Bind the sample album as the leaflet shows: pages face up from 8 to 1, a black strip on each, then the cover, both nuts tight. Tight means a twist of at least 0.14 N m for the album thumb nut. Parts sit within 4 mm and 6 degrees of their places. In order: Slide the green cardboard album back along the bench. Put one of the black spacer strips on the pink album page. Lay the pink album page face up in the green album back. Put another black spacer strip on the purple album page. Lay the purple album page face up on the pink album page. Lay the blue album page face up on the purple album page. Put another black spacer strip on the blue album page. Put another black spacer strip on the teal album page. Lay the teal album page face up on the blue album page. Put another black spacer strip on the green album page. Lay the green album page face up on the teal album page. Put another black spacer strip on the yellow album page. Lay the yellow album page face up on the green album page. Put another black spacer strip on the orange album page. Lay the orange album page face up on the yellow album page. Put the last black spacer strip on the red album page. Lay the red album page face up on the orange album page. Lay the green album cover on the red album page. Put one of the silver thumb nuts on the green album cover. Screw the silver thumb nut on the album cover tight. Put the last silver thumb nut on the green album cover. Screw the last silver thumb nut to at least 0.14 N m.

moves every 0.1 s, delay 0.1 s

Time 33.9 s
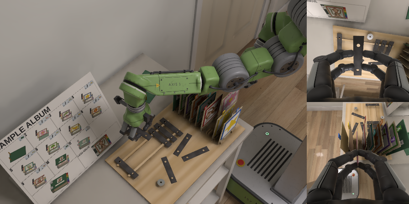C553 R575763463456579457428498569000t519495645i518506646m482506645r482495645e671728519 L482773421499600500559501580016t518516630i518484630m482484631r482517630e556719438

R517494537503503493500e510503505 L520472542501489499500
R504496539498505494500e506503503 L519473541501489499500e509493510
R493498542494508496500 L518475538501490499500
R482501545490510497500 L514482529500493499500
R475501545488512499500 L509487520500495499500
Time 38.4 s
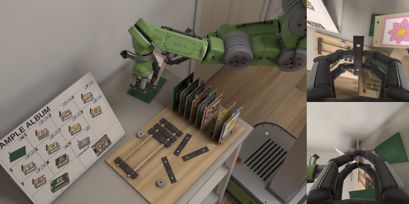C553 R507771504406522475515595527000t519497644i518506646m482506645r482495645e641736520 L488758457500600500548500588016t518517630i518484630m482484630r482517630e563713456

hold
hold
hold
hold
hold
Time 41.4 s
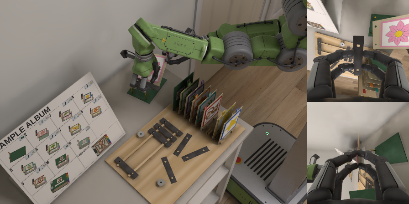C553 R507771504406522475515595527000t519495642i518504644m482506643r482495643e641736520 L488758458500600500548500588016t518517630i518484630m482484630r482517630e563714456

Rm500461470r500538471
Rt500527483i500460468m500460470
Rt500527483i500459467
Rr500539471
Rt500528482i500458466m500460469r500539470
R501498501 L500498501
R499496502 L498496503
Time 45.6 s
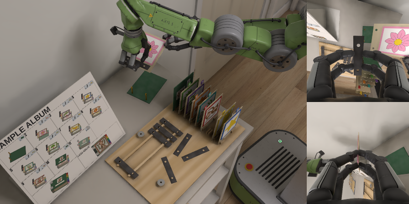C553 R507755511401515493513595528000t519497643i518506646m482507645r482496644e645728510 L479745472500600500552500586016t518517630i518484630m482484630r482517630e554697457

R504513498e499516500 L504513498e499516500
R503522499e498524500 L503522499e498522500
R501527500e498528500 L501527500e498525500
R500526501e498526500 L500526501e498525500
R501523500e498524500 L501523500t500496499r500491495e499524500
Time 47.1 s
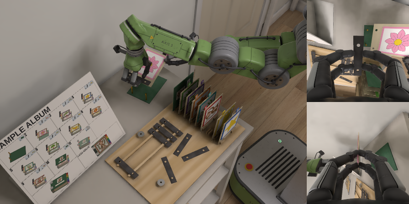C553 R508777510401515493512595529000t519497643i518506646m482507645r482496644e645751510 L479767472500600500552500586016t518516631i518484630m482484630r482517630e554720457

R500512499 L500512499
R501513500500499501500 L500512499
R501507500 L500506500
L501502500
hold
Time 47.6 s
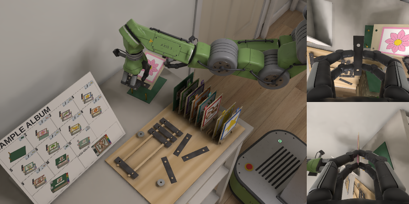C553 R507782510401515492512595529000t519497643i518506646m482507645r482496644e645756510 L478771471500600500552500586016t518516631i518484630m482484630r482517630e554722457

hold
hold
hold
hold
hold
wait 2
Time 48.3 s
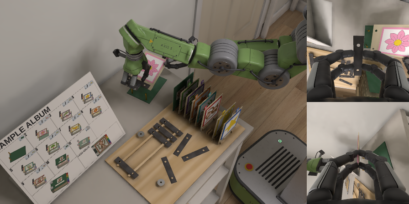C553 R507782510401514492511595529000t519497643i518506646m482507645r482496644e645756510 L478771472500600500552500586016t518516631i518484630m482484630r482517630e554723457

R502498499 L503499499
hold
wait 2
R501501498 L502500500
R500504496 L502503501
R498507494499499501500 L502509502
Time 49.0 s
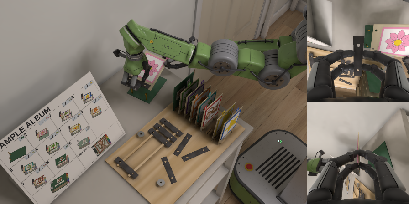C553 R507783510401514492511595529000t519497643i518506646m482507645r482496644e645757510 L479772471500600500552500586016t518516631i518484630m482484630r482517630e554723457

R497507492 L501516504
R497506491 L501524506
R498506492 L501528508
R500506495 L502531508
R501505498 L501530508501499500500
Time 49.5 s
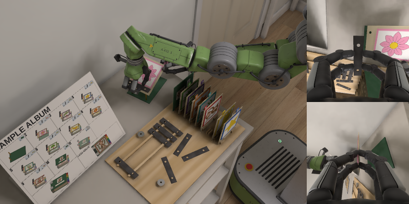C553 R505787506401514491511595528000t519497643i518506646m482507645r482496644e642760509 L479783474500600500552500586016t518516631i518484630m482484630r482517630e554729459

R502505500 L502526506
R502505500 L501520505t500496497m500507497
R502506500 L501512503
R502506500 L502505502
R502504500
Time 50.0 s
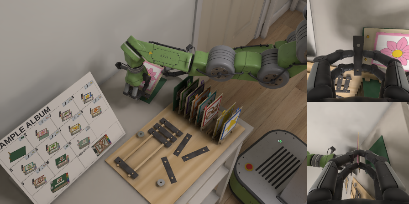C553 R505790506401514491511595528000t519497643i518506646m482507645r482496644e642760509 L478794477501600501551499586016t518516630i518484630m482484630r482517630e554732459

R502502500 L502500500
hold
hold
hold
R502501500t500527481m500459468 L502499502
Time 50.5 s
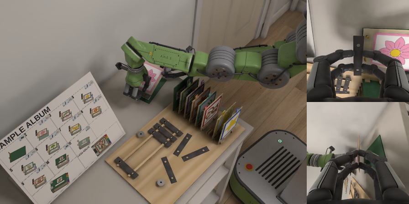C553 R505792506401514491511595528000t519497643i518506646m482507645r482496644e641760509 L478795477501600501551499586016t518516630i518484630m482484630r482516630e554733459

R502504500t500519488i500466476m500468479r500529480 L502501505
R501509500t500501498i500490493m500490494r500507495 L502503509
R501512500t500488502i500509500m500508501r500490502 L502505512
R501510501t500488503i500511501m500511502r500487503 L501506513
R502505501500500501500m500512503r500487503 L502507512499500500500
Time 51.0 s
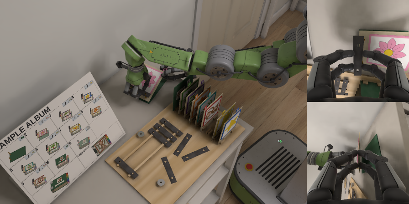C553 R505796506401514491510595528000t519493644i518506645m482508645r482493644e638757509 L479796481501600501551499586016t518516630i518484630m482484630r482516630e554733461

Ri500506501m500506501r500494501 L501506508
R502500500500500500500m500501500r500499500 L502506503e498506502
R502500499500498497500e498499499 L502505500e499506500
R502500499501497494500 L502505500
R503500501502497493500 L501504500
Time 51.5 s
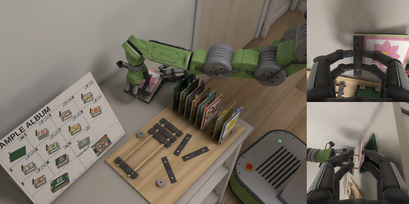C553 R505798505402515489512595528017t519484647i518517646m482517647r482482647e637756510 L479800484501600500551500586016t518516630i518484630m482484630r482516630e553734463

R502501502502498493500 L502505500
R502500502502498492500 L502504500
R502500501502497492500 L502504499
R502500501502497492500 L502504499
R503502501502496490500 L502507499i500508496m500508497r500492497
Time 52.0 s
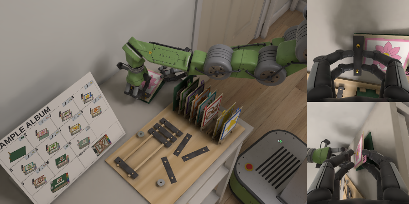C553 R505800506405529485523592532017t519484647i518517646m482517647r482483647e637756511 L479803484501600500551500586016t518516630i518484630m482484630r482516630e553735463

R504503502503496487500 L501508500
R510502504503497488500 L501509500
R518500504502498492500 L502510500t500496498i500507496
R523493502501498497500 L502508500t500498499i500504498m500504498r500496498
R522482501501498500500t500501500 L502505500t500501500i500500501m500500499r500500499
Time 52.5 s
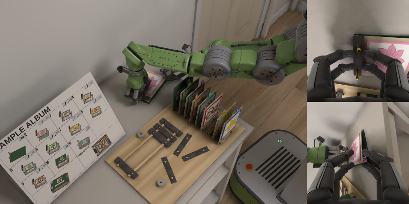C553 R509801507412544482536586537017t519484647i518517646m482517647r482483647e640758512 L478808484501600500551499586016t518516630i518484630m482484631r482516630e552736463

R520479498505495501500t500504500i500495500m500495500r500505500 L502502500i500499500m500499500r500501500
R519483495509490502500 Lt500502500i500498500m500498500r500502500
R517488493511486503500t500501500i500498500m500498500r500502500 L502494500t500502500i500497500m500497500
R517490492512485504500t500508497i500490496m500489496r500511496 L502485499t500502500i500497500r500502500
R517489492512485504500t500501500i500499500m500499500r500501500 L501475500
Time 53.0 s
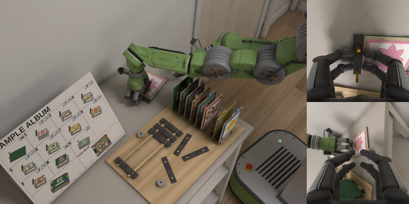C553 R520794506414545475527580553010t519487647i518513646m482513646r482487646e651766512 L479808484501600500551500586020t518519630i518482631m482482630r482518630e553736463

R517489492513485504500 L502469500
R517490492513484504500i500503502 L507471490500503500500
R516491492512484503500 L514479476500507500500
R516490492512485503500 L520489461500510500500
R516490492513485503500 L523496451500509500500e522519476
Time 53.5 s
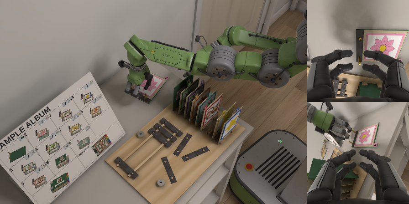C553 R527790502419547465508568573007t519488647i518512647m482512646r482488646e654768513 L481797480500600500555500584023t518519630i518481631m482481630r482519630e556735460

R516491493513485503500 L524501445500508499500e522520475
R515490493512485503500 L524502445500507499500
R515490493512485503500 L524502445499506499500
R516491493512485503500 L523501446499505499500
R516491493513485503500 L522501451499504499500
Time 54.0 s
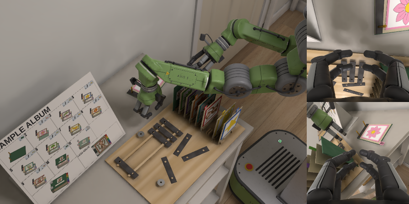C553 R535785497427552456483549585007t519488647i518512647m482512647r482488646e656768513 L492796453499600501566500575023t518519630i518481631m482481630r482519630e569744448

R516491492513485503500 L519501457500503500500
R515490490513485503500 L515500466500502500500
R515489488513485503500 L511500475
R515488486512485503500 L507499484
R516489485512485503500 L505500492
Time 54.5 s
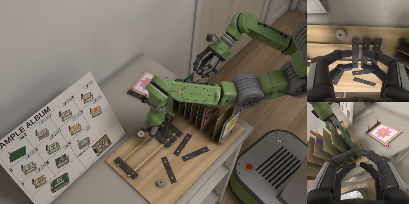C553 R544780492437560451456525586007t519488647i518512647m482512647r482488646e655768513 L500797432499600501569500572023t518519630i518481631m482481630r482519630e576748440

R515488483512485503500 L503499497
R515487482512485503500
R514488482512486503500
R512490484510488502500
R510492487508491502500
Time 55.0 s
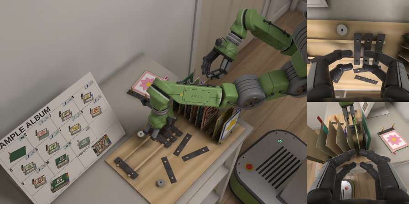C553 R550775484445567450436506577007t519488647i518512647m482512647r482488646e653768510 L501797431500600500569500572023t518519630i518481631m482481630r482519630e577748440

R508493491506494501500
R505496494503496500500 L502499500500501500500
R503497497501497500500
hold
L501499500
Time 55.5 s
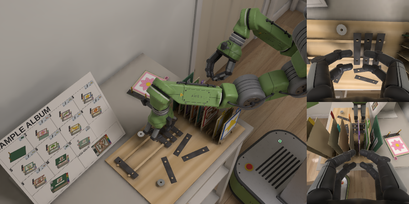C553 R553773480450571450428498570007t519488647i518512647m482512647r482488646e652767509 L501797431500600500570500571023t518519630i518481631m482481630r482519630e577748440

hold
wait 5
R501500499
hold
hold
L501499500500503500500
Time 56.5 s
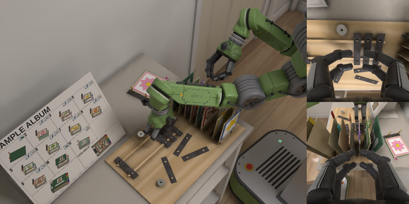C553 R553773480450571450428498569007t519488647i518512647m482512647r482488646e652767509 L501797431500600500570500571023t518519630i518481631m482481630r482519630e577748440

L501499500500521500500
L501499500500541500500
L501499500500553500500
L501498500500555501500
L501498500500555501500
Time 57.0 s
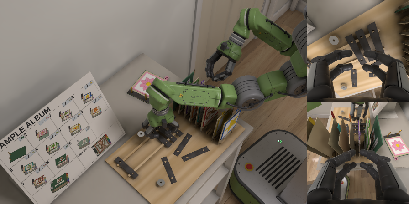C553 R553773480450571450428498569007t519488647i518512647m482512647r482488646e652767509 L501797431500600500598500521023t518519630i518481631m482481630r482519630e576749440

Re498499500 L502499500500555500500e497510500
L502499500500555500500
L501500500500551500500
L501503499500533500500
L501506499
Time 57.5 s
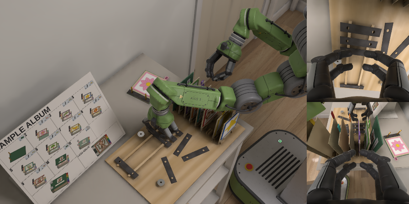C553 R553773480450571450428498569007t519488647i518512647m482512647r482488646e652767509 L501797431500600500575500434023t518519630i518481631m482481630r482519630e575753440

L500512499499502500500
L500518500
L500519500
L501516499
L501514498
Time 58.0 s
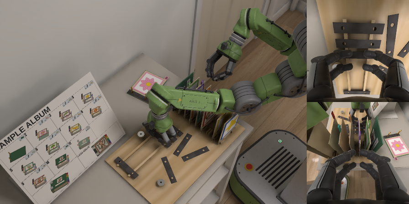C553 R553773480450570450428498569007t519488647i518512647m482512647r482488646e652767509 L500804431500600499572500430023t518519630i518481631m482481630r482519630e575756440

L500512497
L498509495
L496506493
L495499493
L497492495
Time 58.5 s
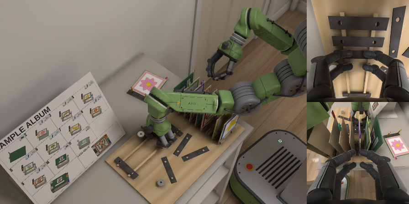C553 R554773480450570450428498569007t519488647i518512647m482512647r482488646e652767509 L498807429500600499572500430023t518519630i518481631m482481630r482519630e574757439

L498484497
L501480499
L503477501
R504498502 L505479502500496500500
L504487502500478500500
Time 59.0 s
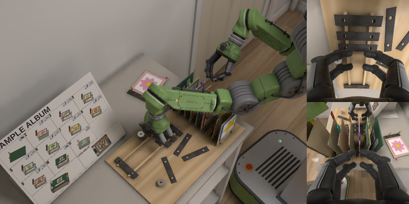C553 R553773479450571450428498569007t519488647i518512647m482512647r482488646e651767509 L497799428500600500572500431023t518519630i518481631m482481630r482519630e573754439

L502495501500458500500e498495500
L501500500500448500500e498497500
L500500499500446500500
L501500499500445501500
L502499500500445501500
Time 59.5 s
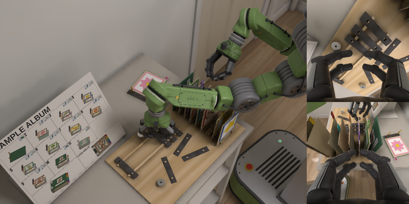C553 R553773480450571450428498569007t519488647i518512647m482512647r482488646e652767509 L498797428500600499600500501023t518519630i518481631m482481630r482519630e573751439

L502498500500445501500
L501499501500448500500
L501500500500466500500
L501499500
hold
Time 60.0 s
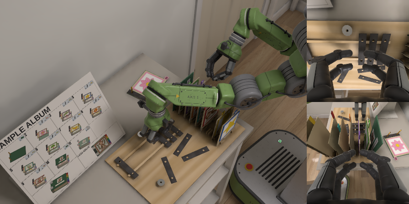C553 R553773480450571450428498569007t519488647i518512647m482512647r482488646e652767509 L498797429501600499570500572023t518519630i518481631m482481630r482519630e573746439

hold
hold
hold
Re499500500 Le501493500
Re498500500 Le501485500
Re499500501 Le502481500
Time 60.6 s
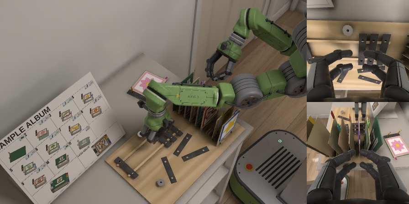C553 R553773480450571450428498569007t519488647i518512647m482512647r482488646e652767509 L498797429500600499570500572023t518519630i518481631m482481630r482519630e574745439

Re498499500 Le501480500
Re499499501 Le501480500
Re498499500 Le500480500
Re500500500 Le500479500
Re500500501 Le499482500
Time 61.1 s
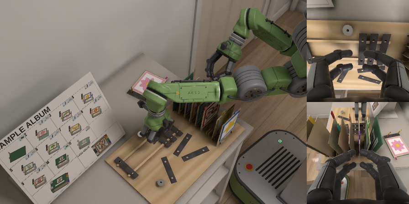C553 R553773480450571450428498569007t519488647i518512647m482512647r482488646e652767509 L498797429500600499570500572023t518519630i518481631m482481630r482519630e574735439

hold
hold
hold
R499499498
R496498495 L502500500
R491496491500500499500 L502502500
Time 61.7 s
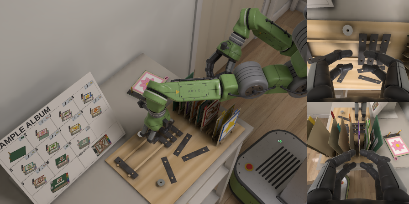C553 R553773479450571450428498569007t519488647i518512647m482512647r482488646e651766508 L498797429500600499570500572023t518519630i518481631m482481630r482519630e575731439

R487495488499501499500 L503506501
R484496486499501499500e493495497 L504512503e502512501
R485498485499500499500 L505517504501500501500e504514501
R488501488e490493497 L505518504e504513501
R493504491 L504516503
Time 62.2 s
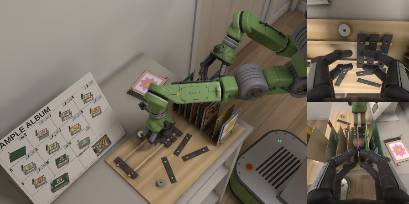C553 R545772473451571449428501570007t519488647i518512647m482512647r482488646e644762506 L499803430500600500570500572023t518519630i518481631m482481630r482519630e576735440

R496505494 L503512502
R497504496t500503500i500497500m500497500r500502500 L503508501t500496500i500503500m500502500r500498500
R499503498t500506500i500495500m500495500r500505500 L501504500t500494500i500505500m500505500r500496500
Ri500495500m500495500 L501502500i500505500
R501500499t500505500i500495500m500495500r500504500 Li500504500m500504500r500496501
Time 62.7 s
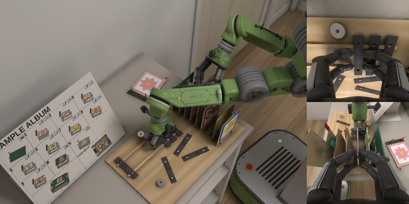C553 R543774471451571449428501570002t519491647i518510647m482510647r482490646e643761505 L500808430500600500570500572017t518516630i518483631m482483630r482517630e577737440

Rt500502499i500498499m500498499r500501500 Lt500500499i500503498m500502499r500499499
Rt500514493i500481490m500481490r500518491 Lt500498498i500506496m500505497r500495497
Rt499526483i500465475m500464475r500533477 Lt500496497i500509495m500508496r500493496
Rt499533476i500456464m500456464r500541466 Li500508496m500507496
hold
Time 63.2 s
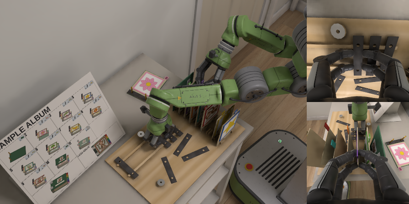C553 R542774470451571449428501570000t519494646i518506646m482507646r482495645e643761505 L500808430500600500570500572016t518516630i518484630m482484630r482517630e576737440

R501497500t500531477r500539468 L502499500
R501495500 L502497500
R502489501 L501491500
R504482503 L501482501
R511481509 L498476507500498500500e496494502
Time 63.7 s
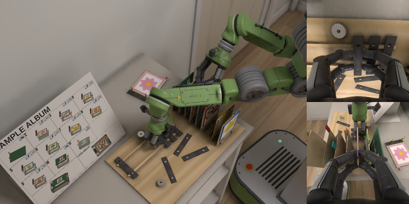C553 R542772471451571449428500570000t519495646i518506646m482507646r482496645e643761505 L499806430500600500570500572016t518516630i518484630m482484630r482517630e577737440

R522487520 L493474517500497500500e491495505
R530493529 L487472528500495500500
R533496534e511507508 L484471534500494500500e481487511
R533498535499501499500e519514514 L482471537500494500500e479488513
R531499536497502499500 L481471538500494500500e477490514
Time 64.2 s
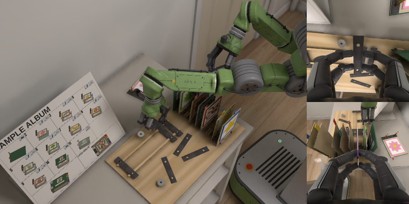C553 R555766483451571449428500570000t519495645i518506646m482506645r482495645e648764510 L494792442500600500564500577016t518516630i518484630m482484630r482517630e572732443

R527500537495504499500 L481471538500494500500e476487515
R521500538493506499500 L482472537501494500500e477486516
R515502538490508498500 L484474535501494500500e478486515
R508503536487510498500 L486477531500495500500e480485515
R499503533486512498500e506503507 L487479527500496500500e482487513
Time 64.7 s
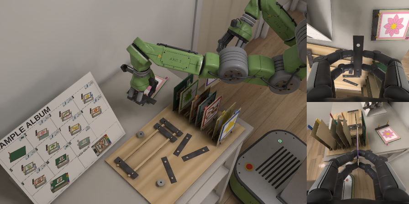C553 R565766504445564446438513577000t519495645i518506646m482506645r482495645e660770518 L483778463500600500555500584016t518516630i518484630m482484630r482517630e559724453

R491504528486513498500 L490483522500497500500e486489511
R482505521485513498500e500501505 L493487516501497501500e489491508
R473506513485513498500e496496505 L496491511e493493506
R466506507485513498500e497495502 L498493506e495495504
R462508503485514498500 L500496503500499500500
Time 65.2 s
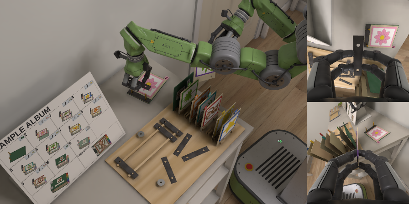C553 R556769514436553444455535583000t519495645i518506646m482506645r482495645e660770522 L479772471500600500552500586016t518516630i518484630m482484630r482517630e555720456

R461508501486514498500 L501499501
R462507499486514499500
R465508499485514499500
R468508498485514499500 L502498500
R471508497486514499500
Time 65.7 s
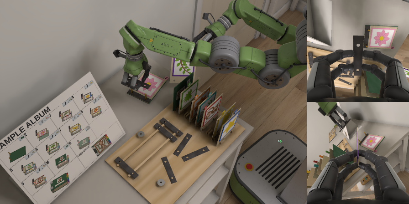C553 R534773514424539448478560577000t519495645i518506646m482506645r482495645e653766522 L479772471500600500551500586016t518516630i518484630m482484630r482517630e554719457

R474508496486514498500
R477508495485514498500
R479508495485514499500
R481509494485514499500
R482508494485514499500
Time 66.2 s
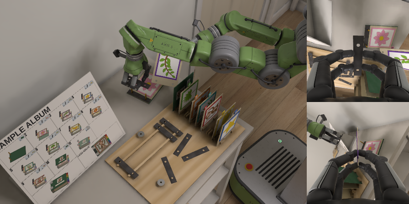C553 R522778513415530457496577563000t519496645i518506646m482506645r482495645e650765520 L479772472501600500551500586016t518516630i518484630m482484630r482517630e554719457

R483508494486514498500
R483508494486513498500
R484507494486512499500
R485506494487512499500
R488505494489510499500
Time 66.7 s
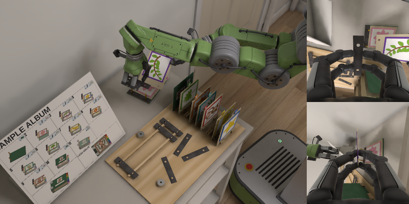C553 R511782511407523471511592538000t519496645i518506646m482506645r482495645e646762516 L479772471501600500551500586016t518516630i518484630m482484630r482517630e554719457

R490504495492508499500
R493503497494506499500
R496502498495505499500
R498501498 Lt500495497i500507497m500507497r500492496
R499499498499501500500
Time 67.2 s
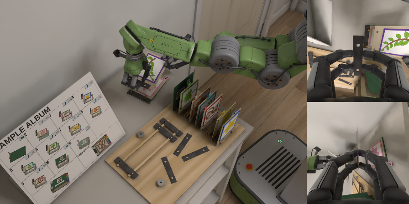C553 R507784510405522478516595527000t519496645i518506646m482506645r482495645e643761514 L479772472501600500551500586016t518516630i518484630m482484630r482517630e554719457

hold
hold
hold
hold
Rt500530479i499457464r499539469
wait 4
R502498500
hold
R502498500
hold
hold
hold
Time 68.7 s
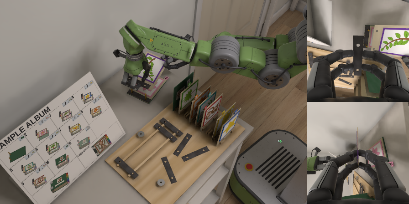C553 R507784510405522479516595527000t519495645i518506646m482506645r482495645e643760514 L479772472501600500551500586016t518516630i518484631m482484631r482516630e554719457

R501499497500500501500 L502501500
R499501495500500502500 L502503501
R497504491500500502500 L502509503
R496505489500500502500 L501515505
R496505488 L501523506499501501500
R496505491500500501500 L501528508
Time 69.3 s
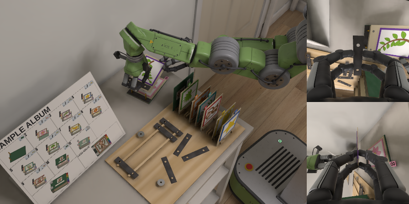C553 R505787506404520478514595527000t519495645i518506646m482506645r482495645e640758512 L479777473501600500551500586016t518516630i518484631m482484631r482516630e554722458

R498505495 L501531509
R501506497 L501531508500501500500
R502505499 L501526507
R502506499 L502519506500501501500
R502506500 L502511504
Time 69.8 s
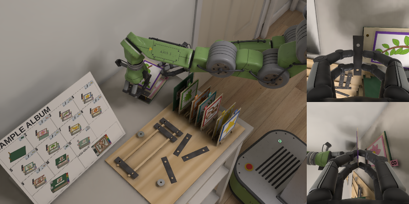C553 R503790504404519479513595527000t519495645i518506646m482506645r482495645e638757512 L478792477501600499552500585016t518516630i518484631m482484631r482516630e554728460

R502506499 L502506502
R502505500 L501501500
R502502500
hold
hold
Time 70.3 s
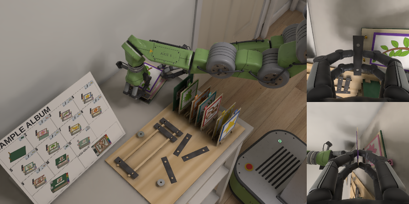C553 R503793504404519479513595526000t519495645i518506646m482506645r482495645e637756512 L478795478500600499553501585016t518516630i518484631m482484631r482516630e554730460

hold
R502501499t500524485i499464475m499465476r499531479 L502500502
R502505499t500509496i500486494m500487494r500512495 L502501505
R502509499501500500500t500499500i500500501m500500501r500500501 L501504509
R502510499i500501500m500501500r500499500 L501506512
